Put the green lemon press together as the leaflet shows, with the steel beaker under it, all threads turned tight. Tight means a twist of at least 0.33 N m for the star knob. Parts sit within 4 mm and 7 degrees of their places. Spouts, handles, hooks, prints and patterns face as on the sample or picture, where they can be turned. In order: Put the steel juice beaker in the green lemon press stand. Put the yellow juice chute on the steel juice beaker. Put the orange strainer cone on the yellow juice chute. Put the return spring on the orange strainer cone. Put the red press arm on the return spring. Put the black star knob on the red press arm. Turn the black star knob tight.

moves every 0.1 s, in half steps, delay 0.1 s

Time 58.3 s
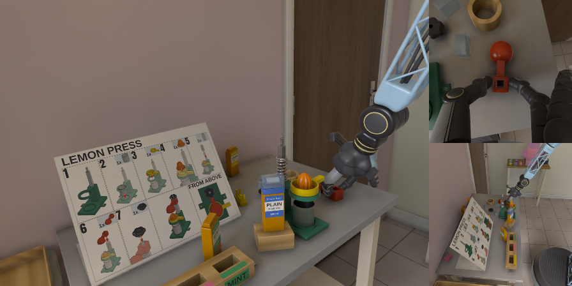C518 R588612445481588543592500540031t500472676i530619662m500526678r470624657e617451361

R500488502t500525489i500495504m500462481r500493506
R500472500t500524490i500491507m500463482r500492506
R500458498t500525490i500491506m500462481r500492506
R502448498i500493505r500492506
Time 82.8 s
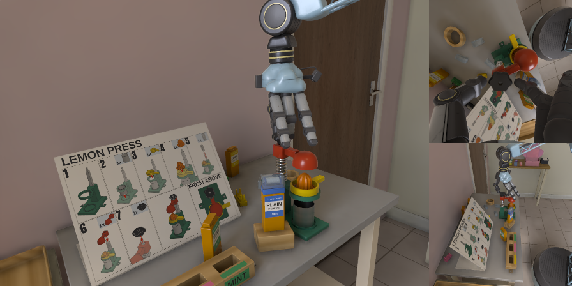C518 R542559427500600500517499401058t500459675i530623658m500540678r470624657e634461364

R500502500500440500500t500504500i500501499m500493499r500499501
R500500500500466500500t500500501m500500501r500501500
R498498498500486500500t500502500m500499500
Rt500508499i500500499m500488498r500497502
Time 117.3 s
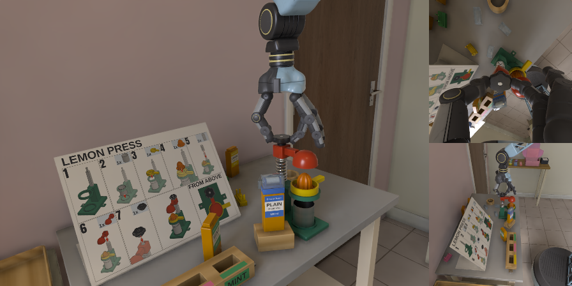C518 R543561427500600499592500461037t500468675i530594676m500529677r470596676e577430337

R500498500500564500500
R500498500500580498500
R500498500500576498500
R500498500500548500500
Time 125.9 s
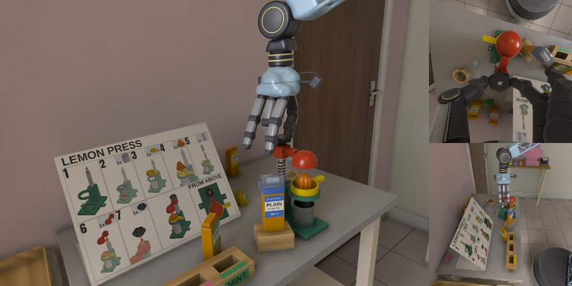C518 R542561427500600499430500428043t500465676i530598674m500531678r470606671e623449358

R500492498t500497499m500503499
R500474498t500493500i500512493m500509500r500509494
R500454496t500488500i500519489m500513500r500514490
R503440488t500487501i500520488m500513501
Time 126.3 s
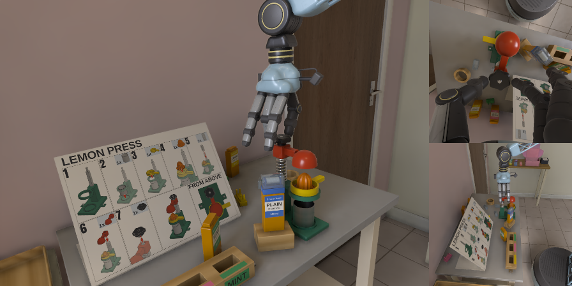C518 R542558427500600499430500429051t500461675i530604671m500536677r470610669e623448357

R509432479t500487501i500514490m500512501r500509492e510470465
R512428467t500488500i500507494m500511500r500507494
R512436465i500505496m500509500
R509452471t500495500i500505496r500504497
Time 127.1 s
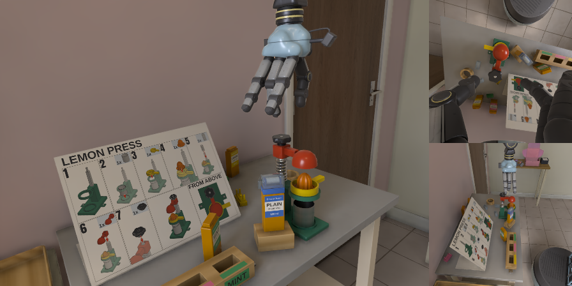C518 R545539419500600500430500429087t500444676i530623659m500554678r470624658e626437343

R500500500
hold
hold
hold
hold
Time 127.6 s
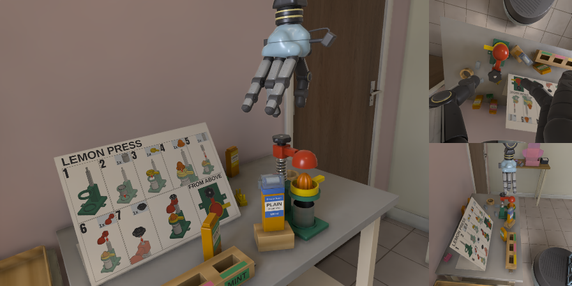C518 R545539419500600499430500429088t500444676i530623659m500554678r470623658e626437344

hold
hold
hold
hold
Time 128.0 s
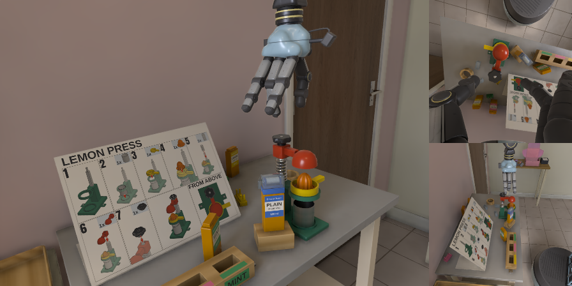C518 R545539419500600499430500429088t500444676i530623659m500554678r470623658e626437344

hold
hold
hold
hold
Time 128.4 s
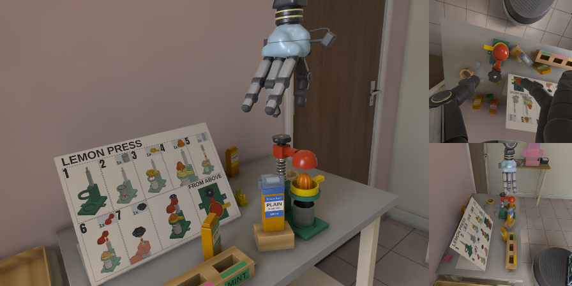C518 R545539419500600499430500429088t500444676i530623659m500554678r470623658e626437344

done
